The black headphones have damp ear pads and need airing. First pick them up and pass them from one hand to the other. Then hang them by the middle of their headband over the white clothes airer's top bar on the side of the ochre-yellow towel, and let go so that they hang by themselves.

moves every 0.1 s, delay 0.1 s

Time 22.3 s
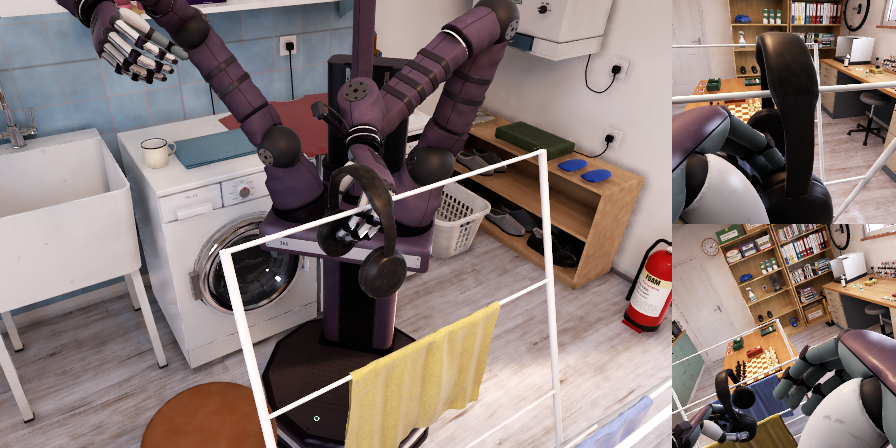C532 R433556465586551494500490401057t515506640i521578640m504578640r487579636l473582621e412567573 L501615423459576450442520579028t515486640i520443641m504443641r487442636l473446621e581552526

L505522494500499500500
L503516497
L502512499
hold
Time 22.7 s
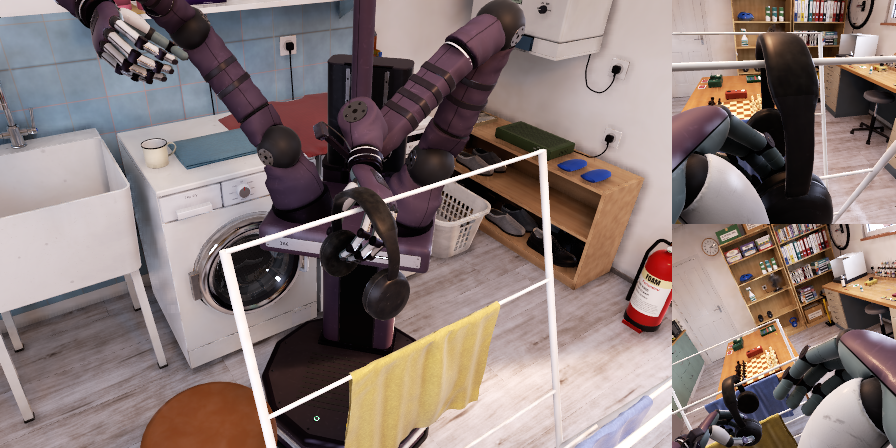C532 R433556464586551494500490401057t515506640i521578640m504578640r487579636l473582621e412567573 L502621421459576450441520578028t515486640i520443641m504443641r487442636l473446621e582553521

hold
hold
hold
L501499501t498473494i500515494m500507497r501504498
Lt499491499i500505498m500503499r500501500
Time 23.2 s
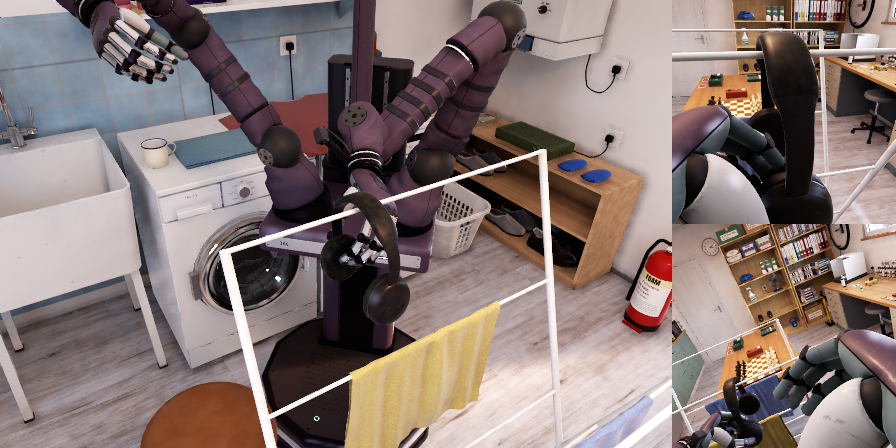C532 R433556465586551494500490401057t515506640i521578640m504578640r487579636l473582621e412567573 L503622421459576450441520578028t515486640i521443641m504443641r488442636l473446621e582553520

Lt500501500i499499500m500499500r500499500l500499500
L501499501t500503500i499497500m500497500r500497500l500496500
Lt500504500i500495500m500495500r500495500l500494500
Lt500512499i500483499m500481499r500481500l500478500
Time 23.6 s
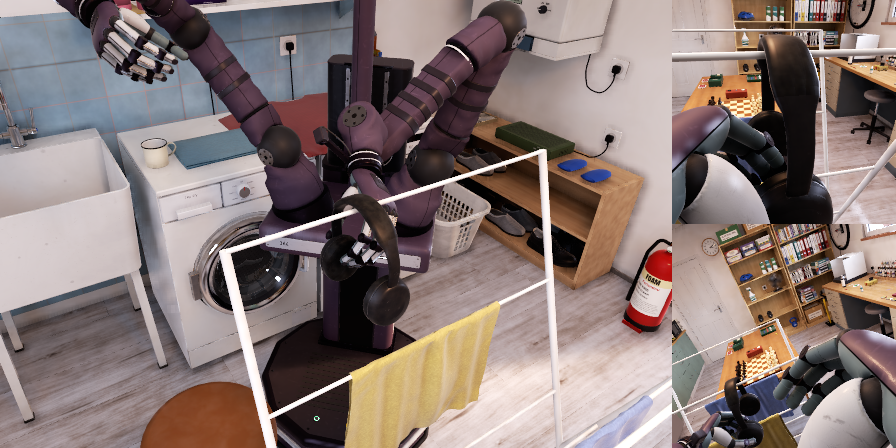C532 R433556465586551494500490401057t515506640i521578640m504578640r487579636l473582621e412567573 L502622421459576450441520578036t515490640i520439641m504439641r488439636l473442621e582553520

Li500480499m500481499l500479500
Lt500504500i500487500r500488499
L503499503t500498500m500496500r500495499l500492499
L514494512t500497500l500496500
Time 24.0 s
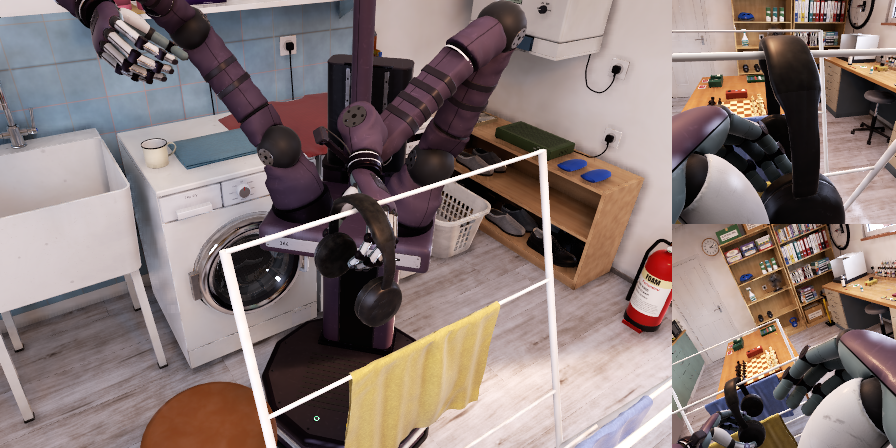C532 R433556465586551494500490401057t515506640i521578640m504578640r487579636l473582621e412567573 L502622421459576450441520578062t515498639i521420641m504421640r487421636l473420621e582553520

L526486525r500499500
L531474539t500499500
L527463549
L515454553
